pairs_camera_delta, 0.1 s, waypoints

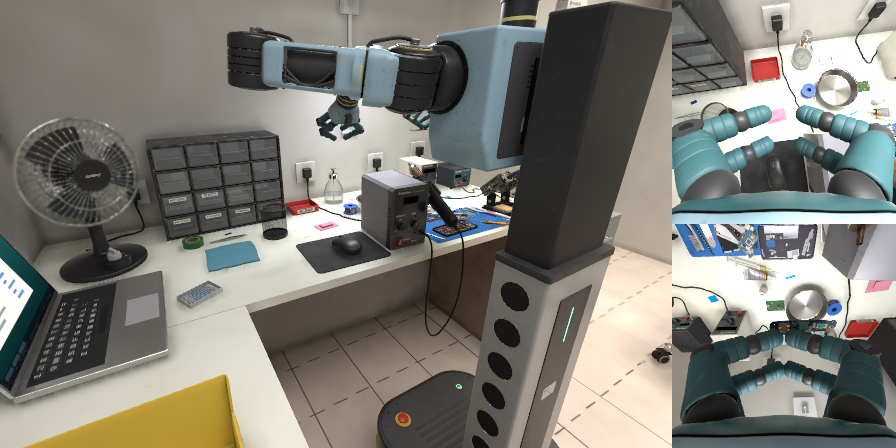R 278 -317 1140, -10 79 60, -90 18 -39, 0, tips 19 -8 109, 19 9 109, -19 7 109, -19 -7 108. L 4 -262 1029, -18 47 86, 95 -13 27, 20, tips 19 18 109, 19 -18 109, -19 -18 109, -19 18 109. Base. Camera 1214, -2 -92 -39

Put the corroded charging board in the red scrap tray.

R: position x=+1 y=+0 z=+1 rotation rx=+0.1 ry=+0.0 rz=+0.1 grip=-1 thumb thumb_x=+0 thumb_y=+1 thumb_z=+0 index index_x=+0 index_y=-3 index_z=-3 middle middle_x=+0 middle_y=-2 middle_z=-1 ring ring_x=+0 ring_y=+2 ring_z=-1 | L: position x=+1 y=+0 z=+1 rotation rx=-0.2 ry=-0.1 rz=-0.3 grip=-1 index index_x=+0 index_y=+0 index_z=+0 middle middle_x=+0 middle_y=+0 middle_z=+0 ring ring_x=+0 ring_y=+0 ring_z=+0 | base forward=+13 left=+29 turn_left=+0.2
